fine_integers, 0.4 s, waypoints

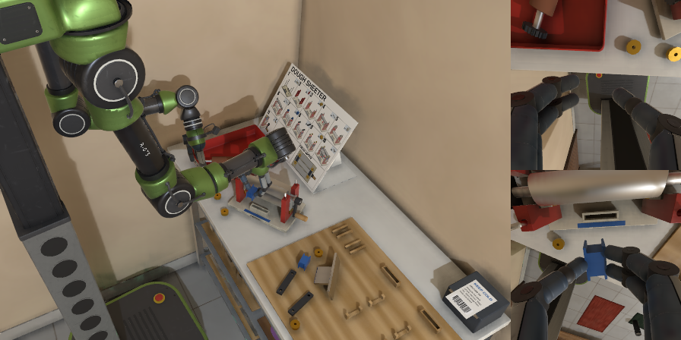R 465 -118 155, -3 5 -100, 44 -90 -6, 18, tips 0 -18 144, 12 17 146, -12 17 146. L 387 106 136, 0 5 -100, -15 -99 -5, 36, tips 0 27 145, 12 -26 147, -12 -26 146. Base. Camera -94 -996 1223, 39 61 -69, 84 -55 0
46546,-11760,15489,-30061,-6948,277,1771,0,-1764,14434,1152,1716,14632,-1151,1718,14622,38728,10606,13579,-30780,2343,-7,3637,0,2734,14482,1152,-2615,14655,-1152,-2611,14641,0,0,0

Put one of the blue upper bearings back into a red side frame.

50031,-2165,18872,-30384,-6587,107,290,0,-428,13896,1152,563,14251,-1152,569,14242,37822,12071,13328,-31398,20,53,3808,0,2826,14561,1151,-2738,14639,-1151,-2632,14720,-2,-2,-2
